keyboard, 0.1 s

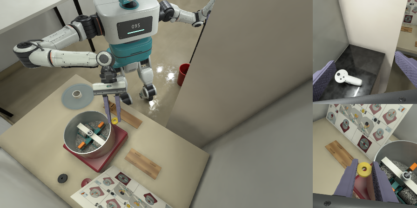R -137 613 258, 12 67 -73, -99 0 -16, 30. L 389 490 717, -8 52 -85, -100 -6 6, 128. Base. Camera 1627, 7 87 49, 100 -8 0

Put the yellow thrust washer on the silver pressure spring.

R> a16 f1 x10
